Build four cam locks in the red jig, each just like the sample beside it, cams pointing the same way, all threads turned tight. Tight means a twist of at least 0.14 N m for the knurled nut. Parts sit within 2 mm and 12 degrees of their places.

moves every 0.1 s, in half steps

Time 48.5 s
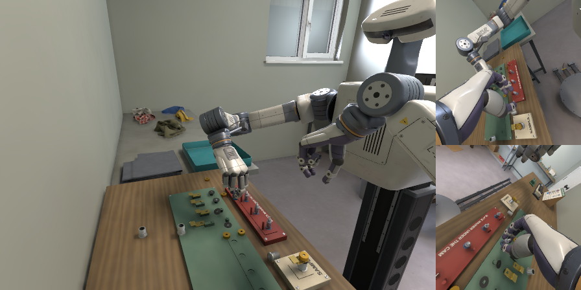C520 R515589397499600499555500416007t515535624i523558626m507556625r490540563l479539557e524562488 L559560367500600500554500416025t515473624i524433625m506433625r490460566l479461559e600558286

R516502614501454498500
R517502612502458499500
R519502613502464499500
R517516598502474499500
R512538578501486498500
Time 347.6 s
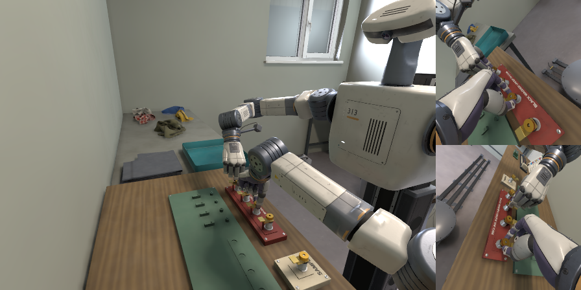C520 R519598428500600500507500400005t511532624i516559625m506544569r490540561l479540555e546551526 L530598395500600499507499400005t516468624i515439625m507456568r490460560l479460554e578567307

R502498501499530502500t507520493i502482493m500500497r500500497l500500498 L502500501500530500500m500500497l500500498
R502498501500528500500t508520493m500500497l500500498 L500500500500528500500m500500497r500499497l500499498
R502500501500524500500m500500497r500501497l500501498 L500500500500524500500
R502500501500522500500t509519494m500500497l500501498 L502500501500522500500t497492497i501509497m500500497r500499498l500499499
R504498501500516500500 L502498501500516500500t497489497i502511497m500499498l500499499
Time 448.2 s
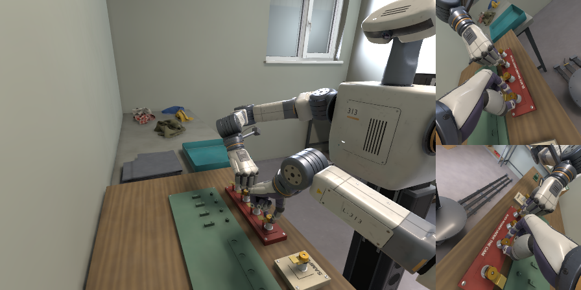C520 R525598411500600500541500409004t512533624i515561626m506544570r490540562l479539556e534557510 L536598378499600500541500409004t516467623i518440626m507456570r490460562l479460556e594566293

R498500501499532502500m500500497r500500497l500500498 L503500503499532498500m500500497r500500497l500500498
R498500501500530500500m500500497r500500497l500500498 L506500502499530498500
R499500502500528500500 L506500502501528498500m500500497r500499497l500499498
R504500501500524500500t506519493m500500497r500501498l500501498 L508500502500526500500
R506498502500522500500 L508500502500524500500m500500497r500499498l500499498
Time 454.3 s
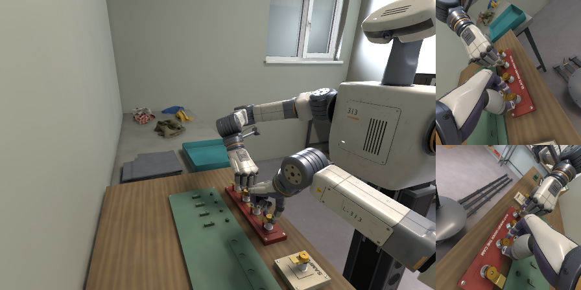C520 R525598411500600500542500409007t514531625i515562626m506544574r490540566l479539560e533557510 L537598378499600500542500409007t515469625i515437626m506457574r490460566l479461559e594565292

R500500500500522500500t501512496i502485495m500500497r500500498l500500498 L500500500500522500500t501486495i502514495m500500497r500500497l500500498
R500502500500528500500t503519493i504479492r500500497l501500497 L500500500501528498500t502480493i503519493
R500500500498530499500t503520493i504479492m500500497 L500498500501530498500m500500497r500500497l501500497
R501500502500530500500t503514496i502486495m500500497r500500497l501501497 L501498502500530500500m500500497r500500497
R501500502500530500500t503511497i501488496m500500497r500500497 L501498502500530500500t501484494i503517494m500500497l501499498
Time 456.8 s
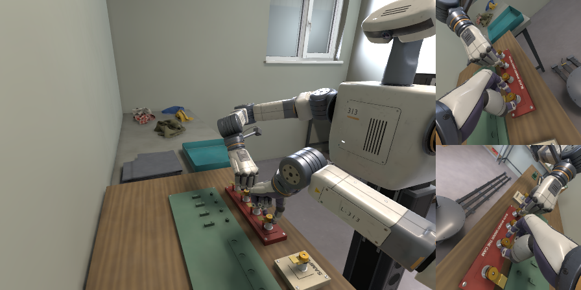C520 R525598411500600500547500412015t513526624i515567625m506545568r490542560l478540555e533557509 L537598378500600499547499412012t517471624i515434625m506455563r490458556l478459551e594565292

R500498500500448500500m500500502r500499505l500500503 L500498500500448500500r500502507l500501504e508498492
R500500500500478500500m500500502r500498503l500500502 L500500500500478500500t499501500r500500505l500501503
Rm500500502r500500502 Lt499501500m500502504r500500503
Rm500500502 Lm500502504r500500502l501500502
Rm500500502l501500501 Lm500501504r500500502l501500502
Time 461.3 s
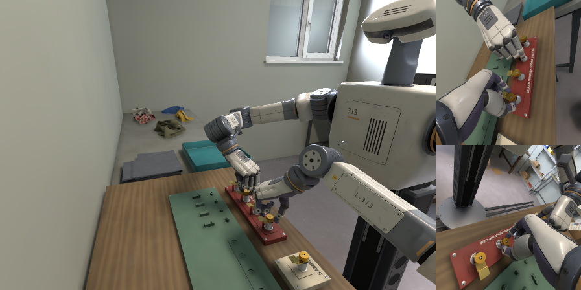C520 R525598411500600500582500443008t515531625i515564626m506544575r490541566l479539559e527558499 L537598378499600500583500445013t515473624i515433625m507457573r490460565l479461559e595566292

R500500500500524500500t500503499i500495499
R500500500500528500500t501510497i502486496m500500497r500500498l500500498
R500500500500530500500t502517494i503479493r500500497e510492524
R500500500500530500500t502516494i503483494m500500497l501500497
R500500500500530500500t502513495i502487495m500500497r500500497
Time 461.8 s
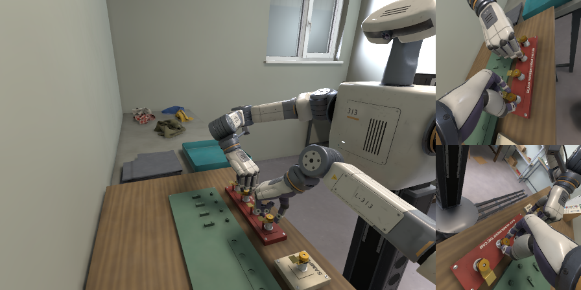C520 R525598411500600500566500425005t514533624i515561625m506544572r490540563l479539557e530557504 L536598378499600500583500445013t515473624i515433625m507457573r490460565l479461559e595567292

R500500500500530500500m500500497r500500497l501501498
R500500500500530500500t503514496m500500497l500500498
R500500500500528500500m500500497r500500497l500500498
R500500500500526500500t503515496i502487496m500500497l500500498
R499500502500524500500t503516495m500500497r500501497l500501498
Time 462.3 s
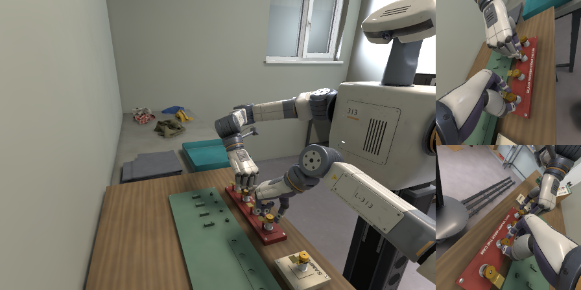C520 R525598411500600500546500411005t514532624i516561625m507544567r490540559l479540554e533556509 L537598378499600500583500445013t515473624i515433625m507457573r490460565l479461559e595566292

R500500500500522500500m500500497l500501498
R500500500498518499500i502486495m500500497l500501498
Rt505517494i502484494r499501498
Rt506519494i503483494m500501498l500501499
Rr499501499
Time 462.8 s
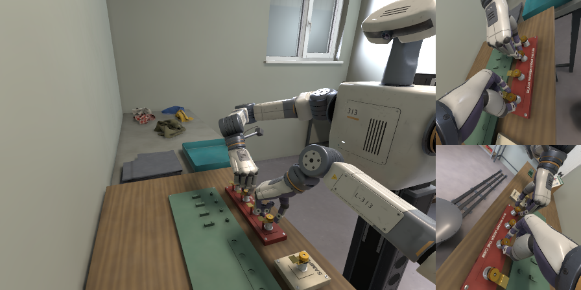C520 R525598411500600499535499406005t513533624i516561625m507545563r490542556l478542551e534556512 L536598378499600500583500445013t515473624i515433625m507457573r490460565l479461559e595567292

Rr500501499
Rt505514495i502487495
R500500500502498501500t501505499i500495499
R500500500502496501500t500499500i500501500r500499500
R500500500500488500500t500497500i499503500
R498500499500482500500t501496500i500504500
R498500499500484500500
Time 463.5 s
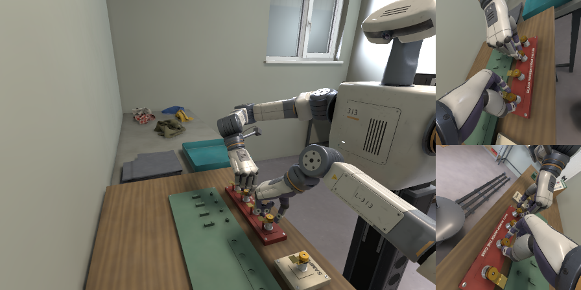C520 R525598411500600500542500409010t512530624i516564625m507545562r490542556l478542551e533556510 L537598378499600500583500445013t515473624i515433625m507457573r490460565l479461559e595567292

Rm500499503r500500502l500499501
Rt501499500i499501500m500499506r500501504l500498504
Ri499501500r500499504l501497504
Rt501499500m500501505r500499503l501499505
Rt502505500i500495500m499499507r500499507l501499505 L500500500t500495500i500504500m499499501r500500501l500500501
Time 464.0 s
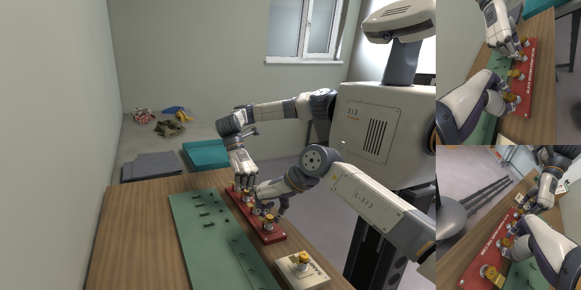C520 R525598411500600500545500411013t514528624i515566625m507544568r490541560l479539555e533556510 L536598378499600500583500445013t515473624i515433625m507457573r490460565l479461559e595567292

R500500500500502500500t501504500i500495500 L502500501
Rt501504500i500495500r500500504 Lt500495500i500504500
Rt500501500i500495500 Lt499500500i500504500
Rt501503499i501496499 Lt500497499i500503499m500500499r500500499l500500499
R500500500500498500500t501505499i501494498m500500497r500500497l500501498 L500500500t500496499i500504499m500500497r500500497l500500498
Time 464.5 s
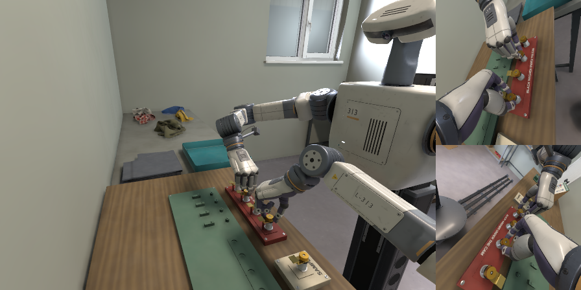C520 R525598411500600500544500410007t515531624i515561626m506543574r490541566l479539559e533556510 L537598378499600500583500445008t515470625i515437626m506456574r490460566l478461560e595567292

R500500500500492500500i501495498l501500497 L499500502500496500500t501493499i501504499l501500497
R500500500500480500500t501507499i501494499m500500497r500500497l501500497 L499498502500488500500m500500497r500500497
R500498500500472500500m500500497r500500497l500500498e487496480 L500500500500482500500m500500497l500500498
R500500500500468500500m500500497r500500497l500501498 L500500500500480500500t500496499i500505499r499499498l500499498
R500500500500474500500i500493498m500500497 L500500500500484500500m500500498
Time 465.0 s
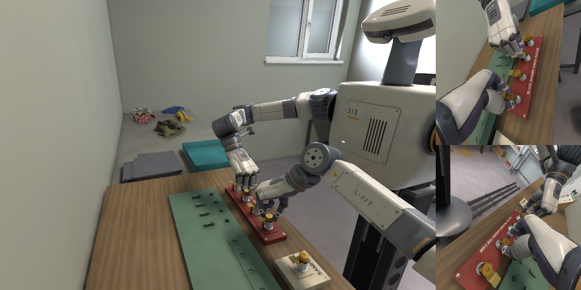C520 R525598411500600500559500419006t515532624i516561626m506543570r490540561l479539555e531556506 L537598378499600500589500454006t515468625i516437626m506456570r490460562l479460556e594567293

hold
Ri501493498m500501498r500501498l500501499
hold
hold
Rt500503499i500497499r499500500 Lt500498499i500502499
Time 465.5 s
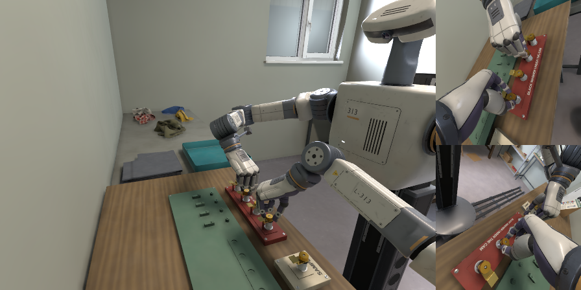C520 R525598411500600500564500423006t515532625i516561626m506545567r490541559l479541554e530556505 L537598378499600500590500457007t515468625i515437626m506456569r490459561l479459555e593568294

R500498500t499500500i499500500m500499501r500499501 Lt500501500i500501500
R500492500t500498500i499502500l500499501 L500494500t500502500i500498500
R499482502t500496500i499504500 L501482498t500504500i500495500
R499462504t501490499i500511499m500500502r500500502l500500501 L503462497t501511500i500489500m500500501r500500501l500500501
R497444512t500487499i500514499m500500502r500500502l500500502 L507442489t501513500i500488500m500501503r500500502l500500502e492464490
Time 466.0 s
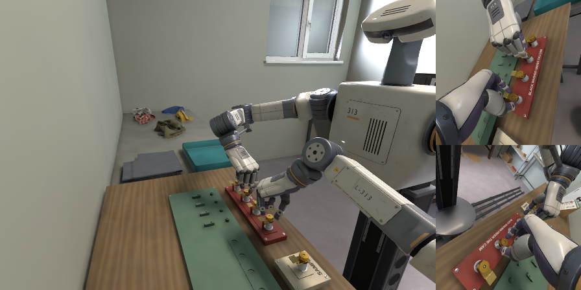C520 R525594412500600500563500423013t515527624i515566626m506544568r490540560l478540555e530555505 L537594378499600500590500457015t515474625i515432626m506456569r490459561l478459555e593566294

R493428533t500490500m500500502 L516428471t500509500m500501504e507452475
R488422557i500505500m500500502r500500502 L526422449m500500504r500500502l500500502
R488426567m500500504r500500502l500500502 L534426439r500500502
R488436565 L533436441r500500502
R490456551t500501500r500500502 L525456455m500500501l500501501
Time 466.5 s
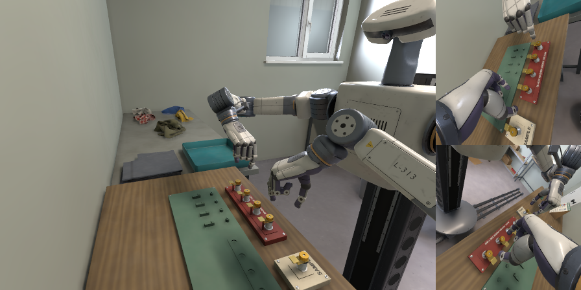C520 R522577424500600499563500423028t515517624i515577625m506543573r490540563l478540558e534548514 L543576367499600500590501457028t515483625i515423626m506456573r490459565l478460558e600555285

R491474533m500500501r500500502l501500501 L514474471r500501501
R496490515r500500502l501500501 L506488487r500501501l501501501
hold
R500500500l500499501 L500500500
hold
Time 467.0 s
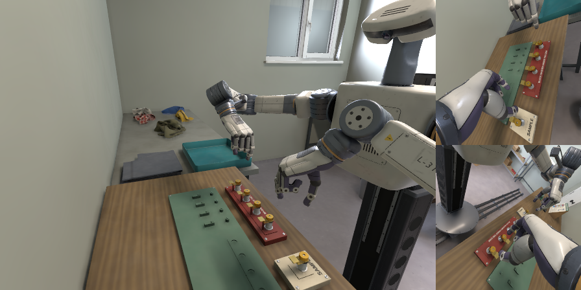C520 R521573429500600500563500423027t515518624i515577625m506543574r490540566l479540559e536546516 L545573363499600500590500457028t515483625i515423626m506456574r490460566l479461559e603552283

hold
hold
hold
hold
hold
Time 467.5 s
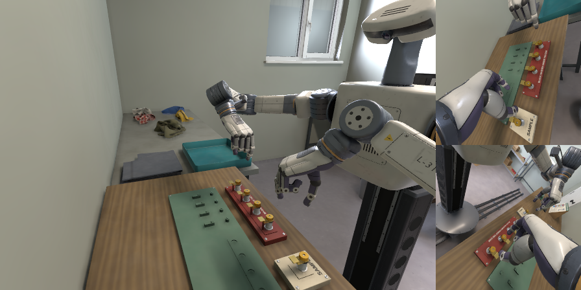C520 R521573429500600500563500423027t515518624i515577625m506543574r490540566l478539559e535546516 L545573363499600500590500457028t515483625i515423626m506456574r490460566l479461559e603552283

done
